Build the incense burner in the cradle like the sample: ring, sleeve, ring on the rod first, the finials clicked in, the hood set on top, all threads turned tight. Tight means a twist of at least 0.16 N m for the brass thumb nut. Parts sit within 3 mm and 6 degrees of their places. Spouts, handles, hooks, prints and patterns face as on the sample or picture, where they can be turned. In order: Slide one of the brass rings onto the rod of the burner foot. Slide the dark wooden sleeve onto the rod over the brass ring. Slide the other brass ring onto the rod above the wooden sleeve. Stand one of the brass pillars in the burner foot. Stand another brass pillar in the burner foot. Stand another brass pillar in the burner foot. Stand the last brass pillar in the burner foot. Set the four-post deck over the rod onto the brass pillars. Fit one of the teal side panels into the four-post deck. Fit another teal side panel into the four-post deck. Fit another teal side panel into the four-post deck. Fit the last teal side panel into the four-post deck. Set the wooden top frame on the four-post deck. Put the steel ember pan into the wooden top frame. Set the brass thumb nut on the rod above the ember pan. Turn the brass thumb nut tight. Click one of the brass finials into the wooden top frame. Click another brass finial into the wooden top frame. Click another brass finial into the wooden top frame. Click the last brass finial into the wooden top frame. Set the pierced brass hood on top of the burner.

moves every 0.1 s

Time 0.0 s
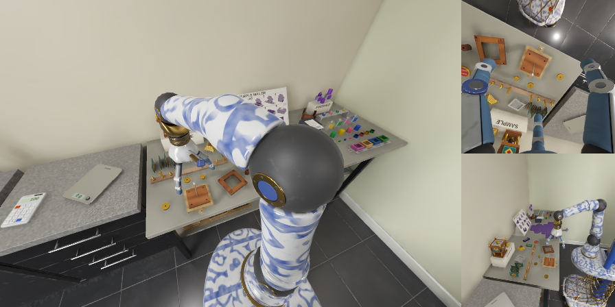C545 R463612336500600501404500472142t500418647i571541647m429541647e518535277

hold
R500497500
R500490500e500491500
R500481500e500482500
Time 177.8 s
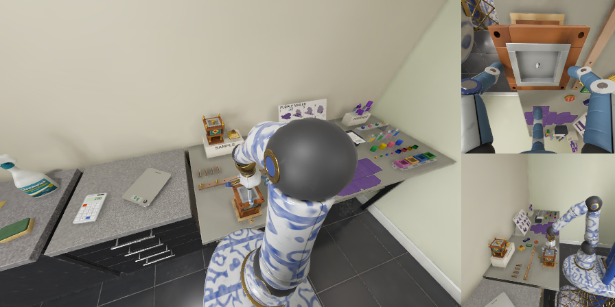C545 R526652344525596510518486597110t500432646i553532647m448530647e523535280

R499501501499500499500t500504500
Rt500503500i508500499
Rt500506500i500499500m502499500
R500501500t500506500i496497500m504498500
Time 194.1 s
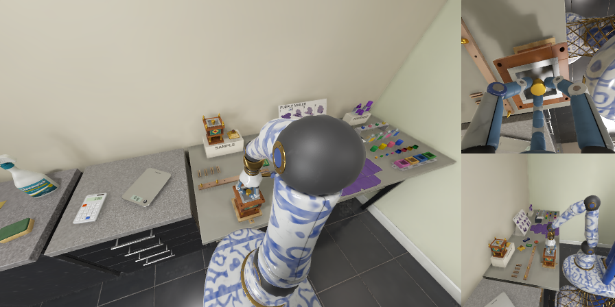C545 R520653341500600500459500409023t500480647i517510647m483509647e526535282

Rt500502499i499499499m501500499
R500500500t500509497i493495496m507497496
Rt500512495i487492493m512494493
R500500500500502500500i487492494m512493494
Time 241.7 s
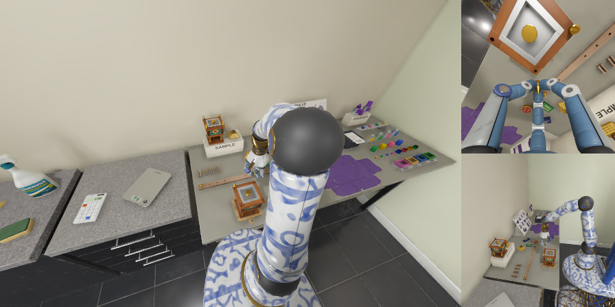C545 R529644359501600502455499589004t500489645i509505646m491505646e526537290

R499505491
R499507496
hold
hold
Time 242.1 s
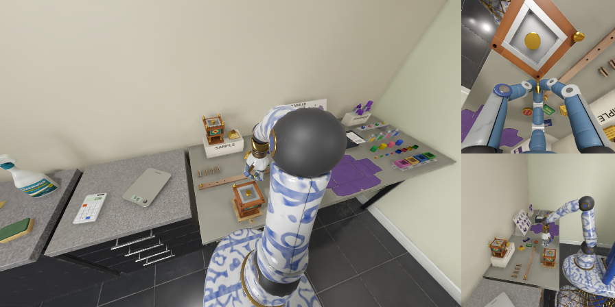C545 R528646357501600501455500589004t500489645i509505646m491505646e526537289

hold
hold
R500500500
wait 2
R500501500
R500504500500500501500
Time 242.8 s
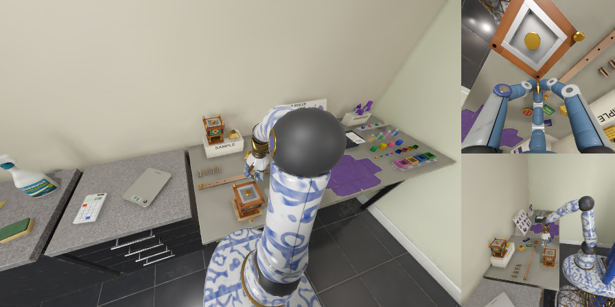C545 R528647357500600501455499589004t500489645i509505646m491505646e526537290

R501505500
R501506500500500502500
R501506500
R501505501501500501500
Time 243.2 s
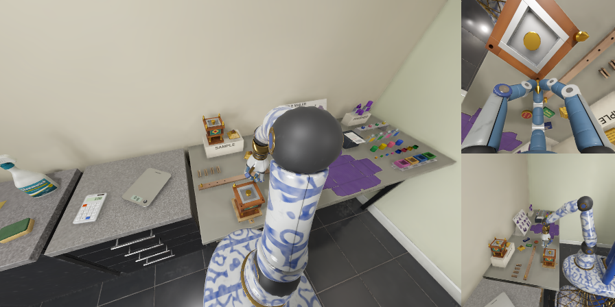C545 R529649357498600501455498589004t500489645i509505646m491505646e526537291

R500504500
R500504499
R500505500
R500505501
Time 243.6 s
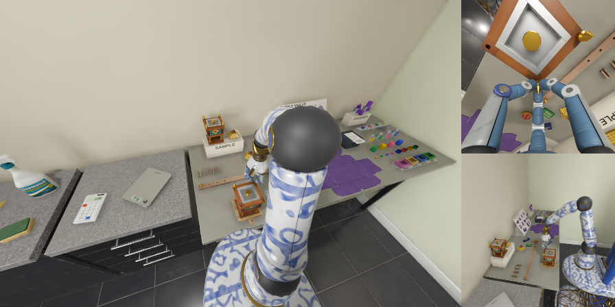C545 R529651357498600502455498589004t500489645i509505646m491505646e526538292

R500504500
hold
hold
hold
R500502500
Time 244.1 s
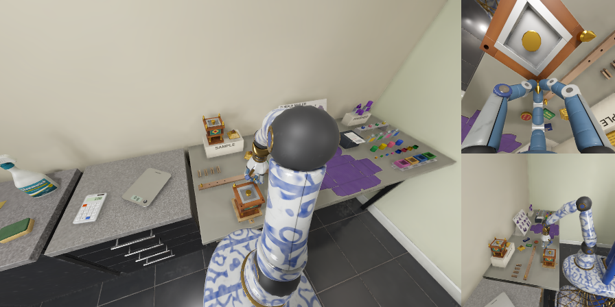C545 R529652357498600502455498589004t500489645i509505646m491505646e526538293

R500504500499500501500i474484478
R500505500
R500506500t500517490i477486482m522487484
R500508500500500500500t500513493i482488487m517490489
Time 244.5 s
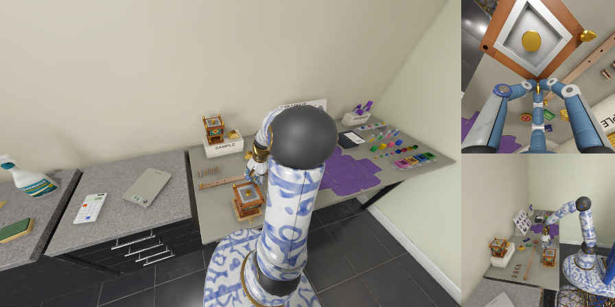C545 R529653357497600501455498589004t500489645i509505646m491505645e526538294

R500509500t500509496i487491492m512493493
R499511500t500505498i491496495m507496496
R499512500t500504498i493497496m506497497
R499512500
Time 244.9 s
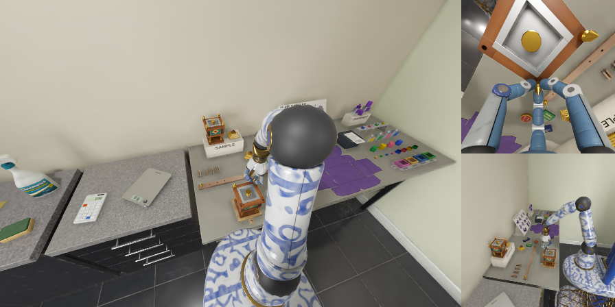C545 R529653358497600501456498590007t500488645i510506646m490506645e526538295

Rt500506498i491495496m508495497
Rt500507498i490494496m509494496
Rt500508497i489494495m510494495
Rt500509496i488493494m511493494
R500511500t500510496i487492493m512493494
